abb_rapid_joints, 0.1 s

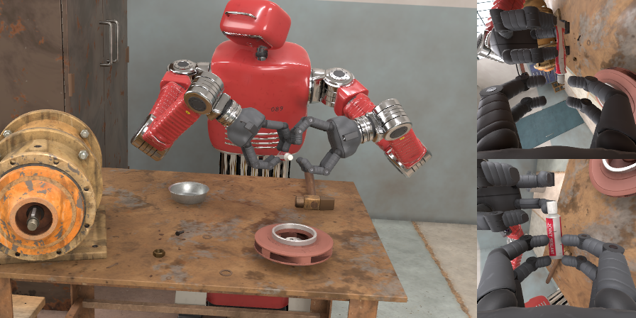R joints 98 8 -35 72 89 -93 122, 688 57 177, -13 78 -62, 30 -56 -77, 16, tips 19 -17 130, 18 14 130, -18 15 130, -18 -16 130. L joints 90 32 -35 83 104 -65 -57, 752 82 206, 26 -92 -31, 16 36 -92, 30, tips 18 23 130, 18 -23 130, -18 -23 130, -18 23 130. Torso joints 50. Camera 2022 -14 561, -96 -2 -28, -4 100 5
T_ROB_R: MoveAbsJ [97.6,8.4,-34.8,71.6,89.0,-93.5,121.7], vmax, fine, tool0;
T_ROB_R: g_MoveTo 15.7;
T_ROB_R: Set_thumb [18.6,-17.3,129.8];
T_ROB_R: Set_index [18.4,14.5,129.8];
T_ROB_R: Set_middle [-18.4,15.3,130.4];
T_ROB_R: Set_ring [-18.4,-16.2,130.0];
T_ROB_L: MoveAbsJ [89.9,32.5,-35.2,83.4,104.2,-65.1,-56.5], vmax, fine, tool0;
T_ROB_L: g_MoveTo 29.9;
T_ROB_L: Set_thumb [18.4,22.8,130.4];
T_ROB_L: Set_index [18.4,-23.1,130.3];
T_ROB_L: Set_middle [-18.4,-23.1,130.3];
T_ROB_L: Set_ring [-18.4,23.3,130.5];
Set_torso [50.1];

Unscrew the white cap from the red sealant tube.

T_ROB_R: MoveAbsJ [93.7,8.3,-35.7,69.3,88.3,-92.0,118.4], vmax, fine, tool0;
T_ROB_R: g_MoveTo 12.7;
T_ROB_R: Set_thumb [18.6,-15.9,128.8];
T_ROB_R: Set_index [18.4,12.1,128.4];
T_ROB_R: Set_middle [-18.4,10.4,127.8];
T_ROB_R: Set_ring [-18.4,-11.5,127.7];
T_ROB_L: MoveAbsJ [85.8,31.5,-35.6,80.8,104.4,-64.5,-60.2], vmax, fine, tool0;
T_ROB_L: g_MoveTo 29.3;
T_ROB_L: Set_index [18.4,-22.4,130.6];
T_ROB_L: Set_middle [-18.4,-22.4,130.6];
T_ROB_L: Set_ring [-18.4,23.4,130.4];
Set_torso [74.4];
